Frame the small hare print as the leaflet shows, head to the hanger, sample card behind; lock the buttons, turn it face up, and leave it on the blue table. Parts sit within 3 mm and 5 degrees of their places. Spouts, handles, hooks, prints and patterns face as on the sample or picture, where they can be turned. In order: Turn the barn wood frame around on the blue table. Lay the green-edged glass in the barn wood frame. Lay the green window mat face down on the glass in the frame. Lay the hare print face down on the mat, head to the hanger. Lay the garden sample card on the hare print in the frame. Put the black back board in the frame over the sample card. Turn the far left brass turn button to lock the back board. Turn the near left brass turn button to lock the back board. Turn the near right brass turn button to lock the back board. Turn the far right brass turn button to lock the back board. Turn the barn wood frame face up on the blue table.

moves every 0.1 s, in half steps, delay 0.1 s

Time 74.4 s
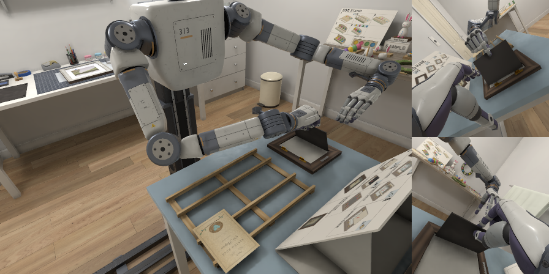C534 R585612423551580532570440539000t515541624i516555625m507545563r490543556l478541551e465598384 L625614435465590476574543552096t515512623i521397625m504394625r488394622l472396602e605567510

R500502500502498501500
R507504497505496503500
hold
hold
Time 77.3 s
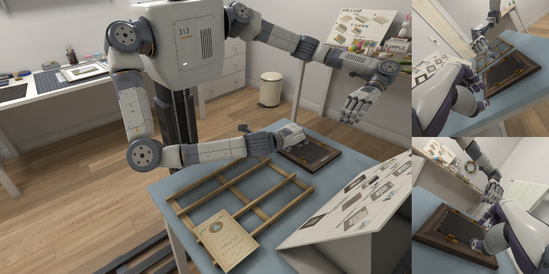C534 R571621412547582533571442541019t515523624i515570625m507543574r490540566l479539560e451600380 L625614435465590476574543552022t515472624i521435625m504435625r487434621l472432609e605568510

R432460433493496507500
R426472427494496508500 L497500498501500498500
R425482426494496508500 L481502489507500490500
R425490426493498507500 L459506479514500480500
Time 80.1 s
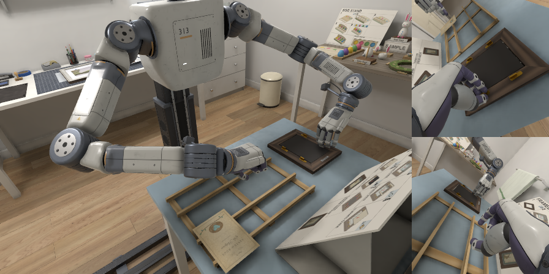C534 R527612370532592522576462552019t515523624i515570625m507543574r490540566l479539560e416580363 L603631425500600500582500557002t515461625i521445626m504443626r487448621l472447609e604569512

Lt503477489i499516494m501507497
Lt503474488i498517493m501506497
L502504501
Lm500506497
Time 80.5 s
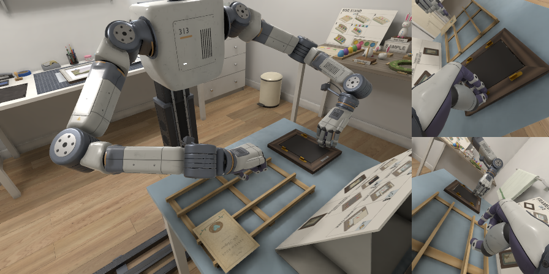C534 R527612370532592522576462552019t515523624i515570625m507543574r490540566l479539560e416580363 L603632425500600500582500557000t514458623i518446626m505445625r487451621l472449609e604569512

Li503517493m500507497
hold
hold
Li496513494m500509496l500501500
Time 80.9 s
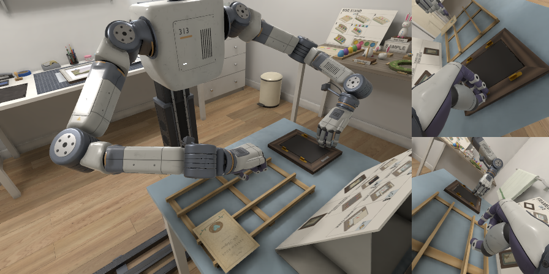C534 R527612370532592522576462552019t515523624i515570625m507543574r490540566l479539560e416580363 L603632424500600500582500557000t514458623i524449625m504444625r487451621l472449609e603569512

hold
hold
Lt508476488
L501504498500494500500
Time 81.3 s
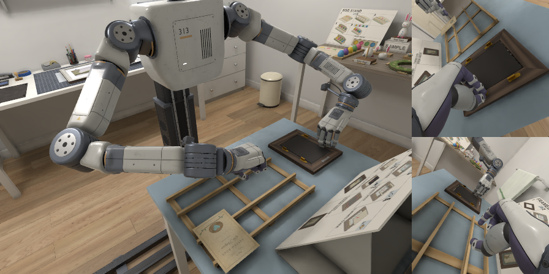C534 R527612370532592522576462552019t515523624i515570625m507543574r490540566l479539560e416580363 L603632425500600500582500557000t511458623i518449625m503444625r487451621l472450609e603569512

L501504498500462500500
L499506497501426498500
L498506499501408498500
L500506500501408498500
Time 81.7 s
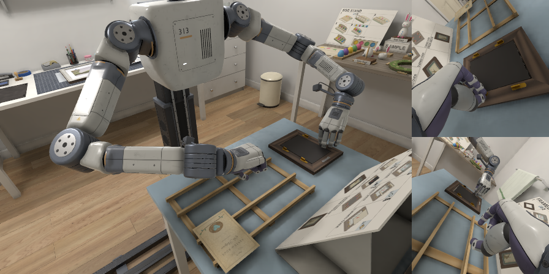C534 R526611370532592522576462552019t515523624i515570625m507543574r490540566l479539560e416580363 L603632424500600500560500580000t512458623i518449625m503444625r487451621l472450609e603568517

L501508498500412500500
L499508497500416500500e483508532
L499506497502416501500t510475488m501510495e466548525
L499508497502408501500e453576516
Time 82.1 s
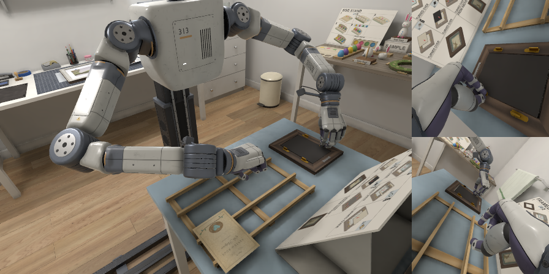C534 R526612370532592522576462552019t515523624i515570625m507543574r490540566l479539560e416580363 L602632423500600500505500600000t512458623i518449625m503444625r487451621l472450609e601565527

L501506498503402499500e450584499
R500500500 L503506499501398498500
L504506498501398498500
L504506498500400500500
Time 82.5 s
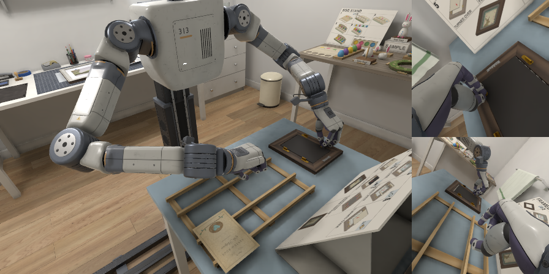C534 R527612370532592522576462552019t515523624i515570625m507543574r490540566l479539560e416580363 L602632422500600499442501581000t512458623i518449625m503443625r487451621l472450609e592580527

L503506499502416501500
L502506501502452501500t512475488i502512495m501511495
hold
Lt514474488i501510496
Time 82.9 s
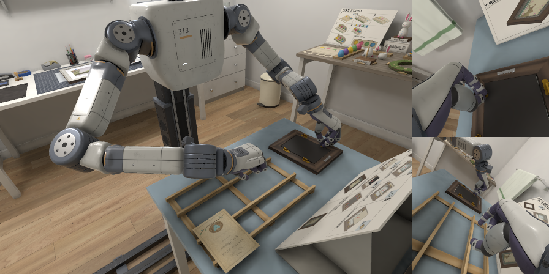C534 R526612370532592522576462552019t515523624i515570625m507543574r490540566l479539560e416580363 L603632422500600499412501547000t510459623i520452624m504442626r487451621l472450609e583594518

Lt508474488i499507496m500510496
L502506501
L502502501502508501500t507482493i500499500m500507497r500497501l500496500
L502496501502520501500t507499499i501488503m500500499r500491501l500491501
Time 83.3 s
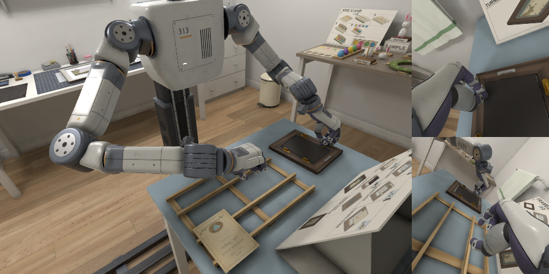C534 R526612370532592522576462552019t515523624i515570625m507543574r490540566l479539560e416580363 L603632422501600499412501547000t509458623i520457621m505441626r487451621l472450609e583594518

L502492501502528501500t506512502i501479504m500495500r500483501l500486500
L502488501502528501500t506515502m499495499r500487500
L499480502500528500500i500487501m499495499
L498472503500532500500i500495500m500498500r500498499l501495500
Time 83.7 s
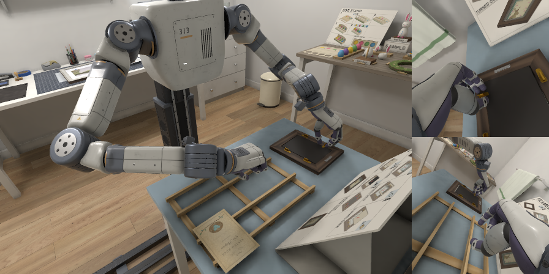C534 R527612370532592522576462552019t515523624i515570625m507543574r490540566l479539560e416580363 L603630422500600500422500563018t515469624i521437626m504436625r487435622l472436609e586590521

L493480514500554500500t500501500i500498500
L485492526500580500500
L479502537499594502500
L478502538501596503500i500501500
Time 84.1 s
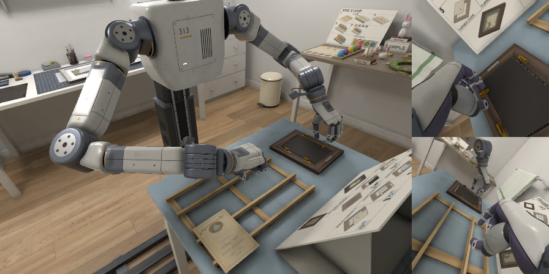C534 R527612370532592522576462552019t515523624i515570625m507543574r490540566l479539560e416580363 L601627426501600500456500590023t516472624i521434625m504434625r487434621l473432609e592579529

L481502535499590502500e537404521
L484500530499584502500
L484502530500582500500
L483502532499586502500
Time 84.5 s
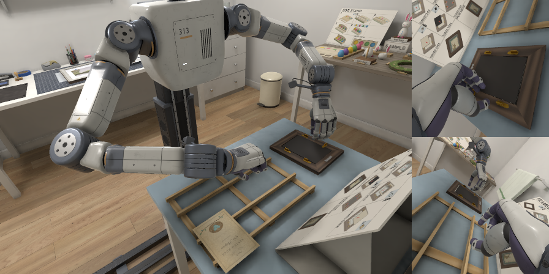C534 R527612370532592522576462552019t515523624i515570625m507543574r490540566l479539560e416580363 L597627433500600501517499598022t515472624i521435625m504434625r487434621l473432609e599560535

L480502532499590502500
L479500534499596502500
L480502530502588501500
L487502518502554501500
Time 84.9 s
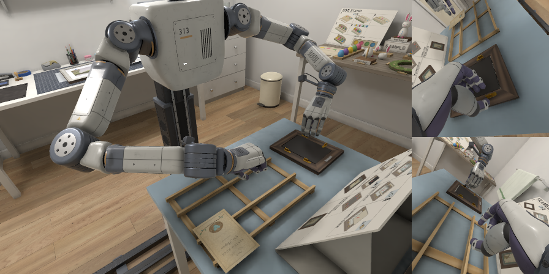C534 R527612370532592522576462552019t515523624i515570625m507543574r490540566l479539560e416580363 L593627440500600499572500569022t515472624i521435625m504434625r487434621l473432609e600560533

L495500507502520501500
hold
hold
L502512497500492500500t500498500i500503500m500502500r500502500l500502500
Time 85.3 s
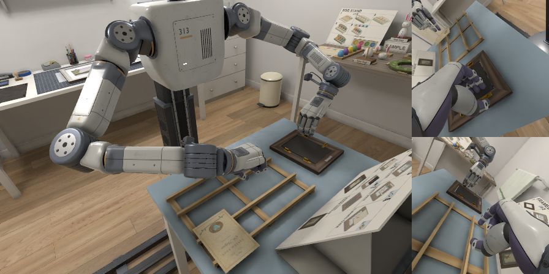C534 R527612370532592522576462552019t515523624i515570625m507543574r490540566l479539560e416580363 L592627441500600500582500557022t515472624i521435625m504434625r487434621l473432609e601563530

L505522496500486500500t500495500i500505500m500505500r500505500l500505500
L504522498i500505500m500505500
L501514498500496500500t499495500i500505500m500505500r500505500l500505500
Lt499496500i500505500m500505500r500505500l500505500
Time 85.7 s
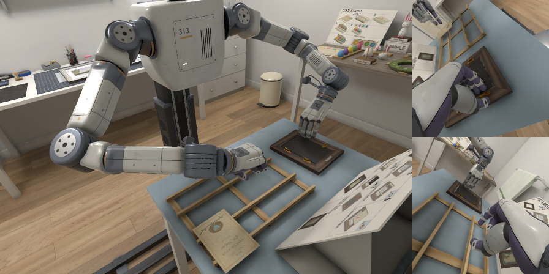C534 R527612370532592522576462552019t515523624i515570625m507543574r490540566l479539560e416580363 L593630441500600500579500562013t516467624i521440626m504439625r487439621l473437609e600564530

L500504500t500496500i500506500m500505500r500505500l500505500
L500506500t500495500i500506500m500505500r500505500l500505500
L500508500t500495500m500505500r500505500l500505500
Lt500495500i500500499m500500499r500505500l500505500
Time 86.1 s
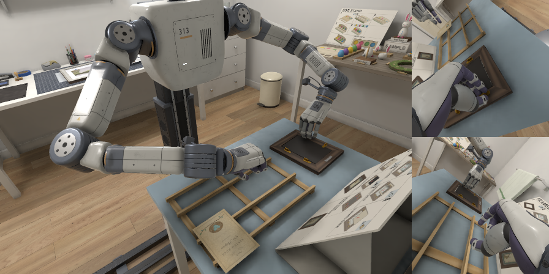C534 R527612370532592522576462552019t515523624i515570625m507543574r490540566l479539560e416580363 L592631440500600500578500562002t515462625i521446626m504445626r487445622l473443609e600564530

Lt500495498i500505498m500502499r500507500l500507500
Lt501485494i499510496m500505498
Lt503476489i499516494m500508496
Lt503474487i499517493m500509496
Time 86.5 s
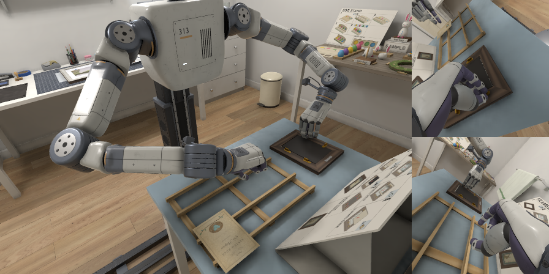C534 R527612370532592522576462552019t515523624i515570625m507543574r490540566l479539560e416580363 L592632440500600500579500562000t515460624i521447625m504446625r487453622l472450610e600565530

hold
Li496513494
L502504501t505475488m501510496
Lm502510495
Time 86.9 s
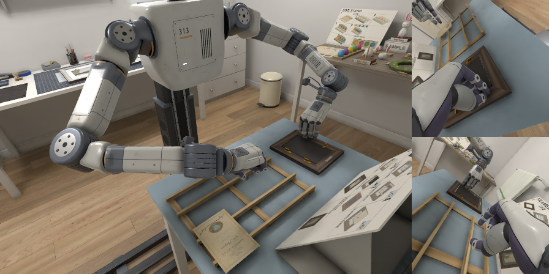C534 R527612370532592522576462552019t515523624i515570625m507543574r490540566l479539560e416580363 L592632440499600500579501562000t514459623i522450625m503445625r487453622l472451609e600565530

L500506500501480498500
L501506498501442498500
L501506498501418498500
L501506498501416498500
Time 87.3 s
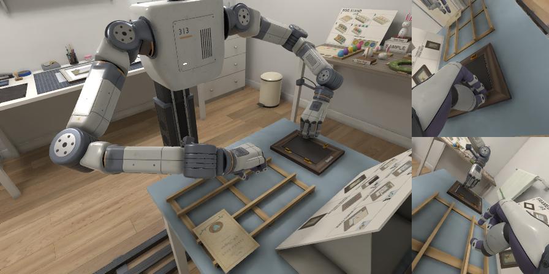C534 R526612370532592522576462552019t515523624i515570625m507543574r490540566l479539560e416580363 L592632440500600500561500579000t512459623i519450625m505444625r487453622l472451609e599562533

L501506498502422501500t509475488i501512495m500510496
L499506497502424501500e485498526
L499506497500426500500e469534527
L498508499500424500500e449572528
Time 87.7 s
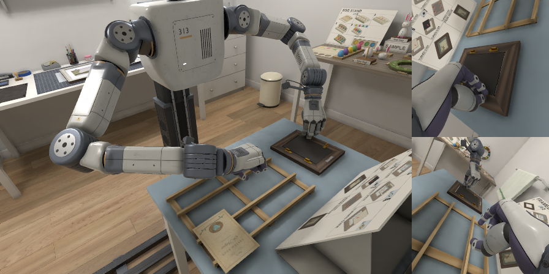C534 R527612370532592522576462552019t515523624i515570625m507543574r490540566l479539560e416580363 L592632439500600500512500599000t512459623i522452625m505444625r487453622l472451609e598556540

L499508497502414501500t510474488i498510495e435602520
L501506498502404501500e420624503
L503506499503400499500
L504506501503398499500
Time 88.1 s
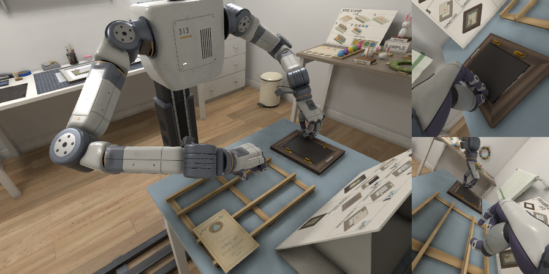C534 R527612370532592522576462552019t515523624i515570625m507543574r490540566l479539560e416580363 L592632438500600499454501589000t512458623i522451625m505443626r487453622l472451609e586573544

L506506499503398499500t511475488
L504506498502410501500
L501506498502446501500
Lt507475488i499506497
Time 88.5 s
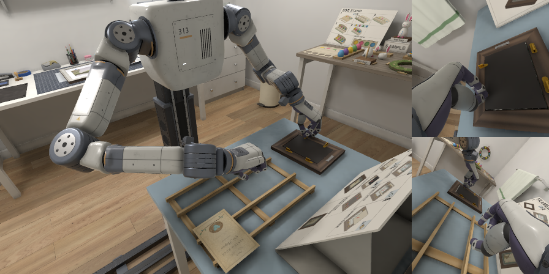C534 R526612370532592522576462552019t515523624i515570625m507543574r490540566l479539560e416580363 L592631438500600499410501544000t511459623i520458622m505441626r487453622l472451609e569597533

hold
hold
L501502503502508501500t508477490m500511496
L501498503502520501500t504490496i500502499m500505498
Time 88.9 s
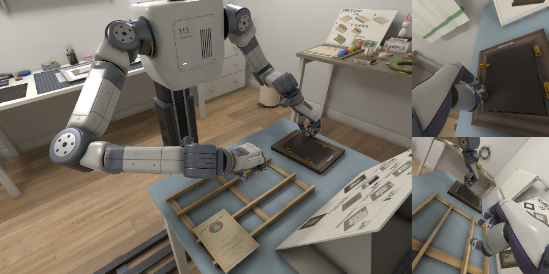C534 R526612370532592522576462552019t515523624i515570625m507543574r490540566l479539560e416580363 L592631438501600499409501542000t509458623i520458621m505441626r487453622l472451609e568600531

L501494503502528501500t500501500i500499500m500499500
L501490503501530503500t500504501i500497500m500498500r500497500l500497500
L499480502502528501500t501506501i500496500m500496500r500495500l499495500
L496472499500534500500t503511501i501483503m500491499r499483500l500482500
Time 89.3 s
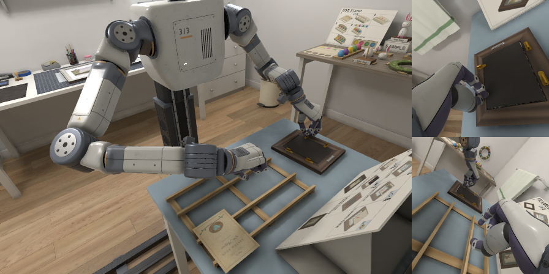C534 R527612370532592522576462552019t515523624i515570625m507543574r490540566l479539560e416580363 L592630438500600500419500559000t508460623i520456621m505439627r487452621l472449609e572595535

L481480485500556500500t505510501m499494499r500486500e549442524
L465492473500582500500t504507501i500486503m499498499r501491500
L455502466500596500500t503504500i500492501r501495500
L452502464499598502500
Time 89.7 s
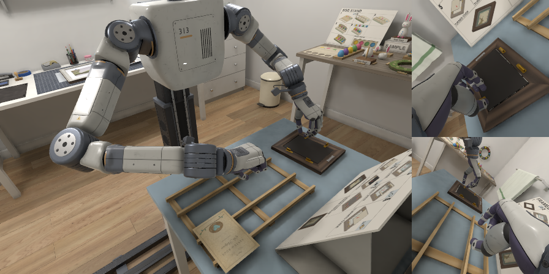C534 R527612370532592522576462552019t515523624i515570625m507543574r490540566l479539560e416580363 L587627435501600500452500588020t513470624i521439625m505433626r487437622l472433609e581584539

L452502464499598502500t501501500
L453500463499598502500m499501500
L455502464499598502500e535500439
L453502463499600502500i500499500e524522427
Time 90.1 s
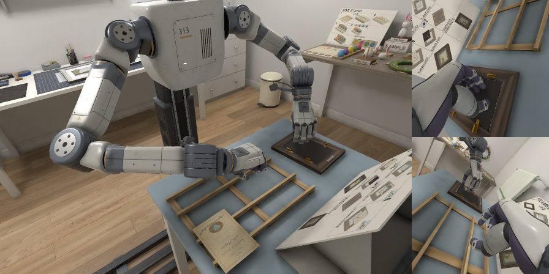C534 R527612370532592522576462552019t515523624i515570625m507543574r490540566l479539560e416580363 L577627428501600500519500598022t514472624i521435625m504434625r488434621l472432609e593574534

L450502463499600502500e515534411
L455500464499596502500
L470500477500562500500
L487500491500526500500
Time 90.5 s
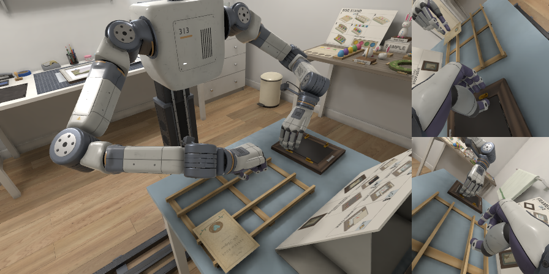C534 R527612370532592522576462552019t515523624i515570625m507543574r490540566l479539560e416580363 L568627421500600500576500565022t514472624i521435625m504435625r488434621l472432609e596579517

hold
hold
hold
L501500498
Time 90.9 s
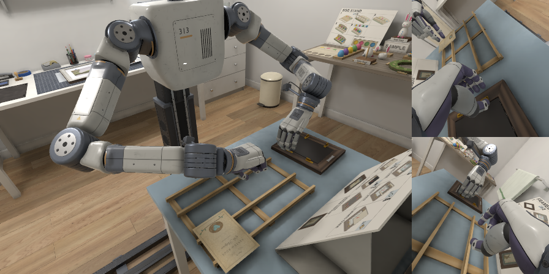C534 R527612370532592522576462552019t515523624i515570625m507543574r490540566l479539560e416580363 L567627421500600500579500562022t514472624i521435625m504435625r488434621l472432609e596581514

hold
L501500498
hold
hold
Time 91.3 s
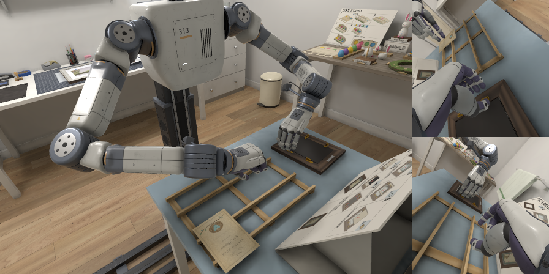C534 R527612370532592522576462552019t515523624i515570625m507543574r490540566l479539560e416580363 L568627420500600500578500562022t514472624i521435625m504435625r488434621l472432609e596581514

hold
L506510499500498500500t501495500i500504500m500505500r500505500l500505500
L511520498
L508520498i500504500m500506500r500505500l500506500
L504514498t500496500i500504500m500506500r500505500l500506500
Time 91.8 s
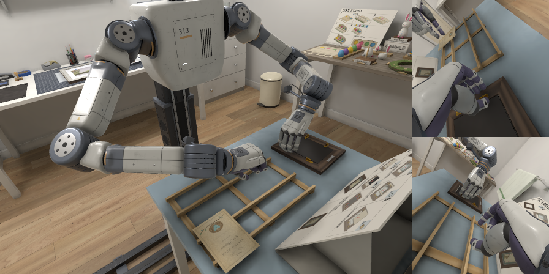C534 R527612370532592522576462552019t515523624i515570625m507543574r490540566l479539560e416580363 L569630420500600500578500563014t515468624i521438625m504439626r488439622l472437609e596581513

Li500504500m500506500r500505500l500506500
L500504500t500496500i500504500m500506499r500505500l500506500
L499504502t500496500i500504500m500506499r500505500l500505500
L500508500t500496500i500504500m501501499r500505500
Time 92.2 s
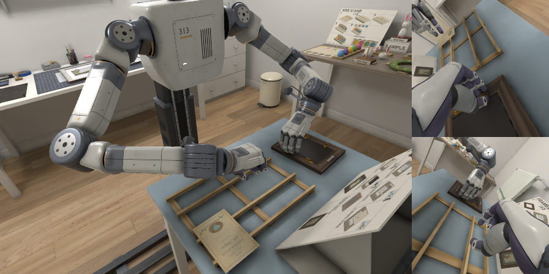C534 R527612370532592522576462552019t515523624i515570625m507543574r490540566l479539560e416580363 L569631420500600500578500563005t515464624i521443625m503445626r488445622l472444610e596582513

L502506501t500496500i500504500m501500500
Lt500501500i500505500
Lt500495498i499502499m500502499r500503500l500502500
Lt501485494i499506496m500505497
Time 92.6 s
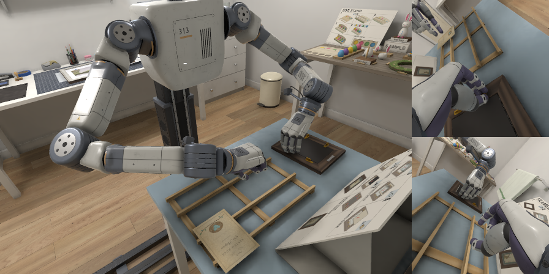C534 R527612370532592522576462552019t515523624i515570625m507543574r490540566l479539560e416580363 L569631420500600500578500563001t515462625i521447626m504446626r488449622l472447610e595582513

Lt503475489i499511494m500508496
Lt503473488i499512495
L500504500t503475488i499512495m501509496
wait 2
L498506499502460501500t503476489
